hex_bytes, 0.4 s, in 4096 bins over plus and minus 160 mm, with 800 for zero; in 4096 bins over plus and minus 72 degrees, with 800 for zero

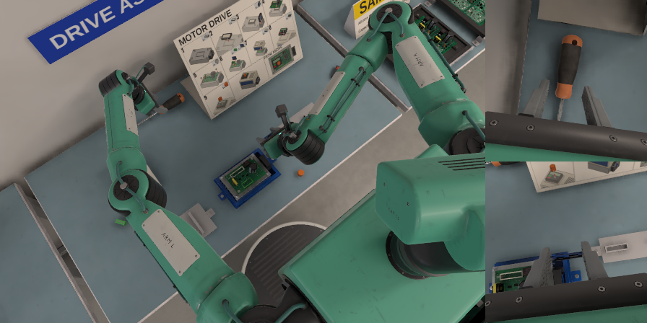R 79 933 421, -38 79 49, 79 0 61, 43. L -273 1012 572, 34 91 25, 58 0 -81, 48. Base. Camera 1064, 1 94 34, 100 -1 0

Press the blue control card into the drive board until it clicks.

7863997C2800800800B997FD8017FD800800800909800800800
